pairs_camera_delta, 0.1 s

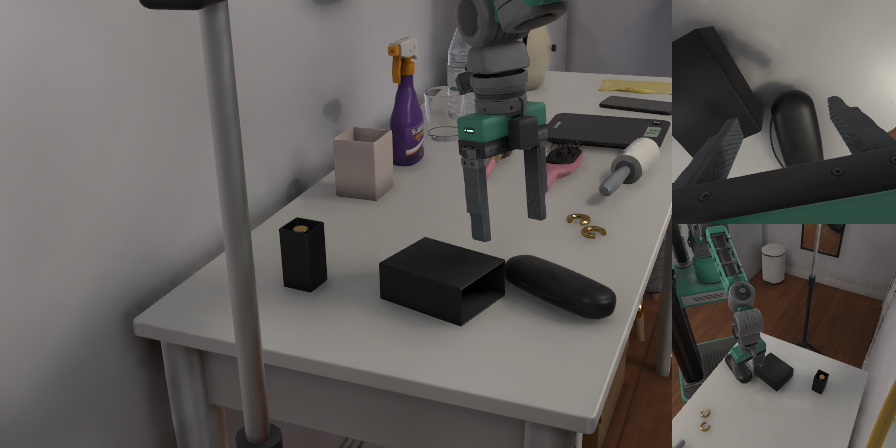R 222 -5 1158, 13 95 29, 80 -27 53, 90. Camera 547, -5 -92 -39

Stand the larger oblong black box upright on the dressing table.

position x=+14 y=+20 z=+3 rotation rx=-1.7 ry=+0.9 rz=-1.1
